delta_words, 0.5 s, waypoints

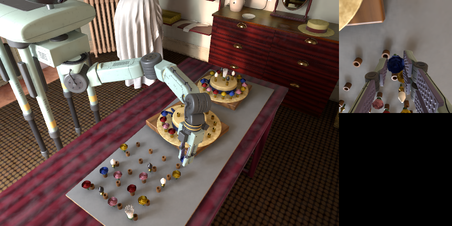R 66 746 651, -13 99 -10, 62 0 -79, 26. Base. Camera 1639, 1 63 78, 100 -1 0

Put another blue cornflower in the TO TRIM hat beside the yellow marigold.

R right 27 up 49 away 91 cw 5 close 6 B500500500
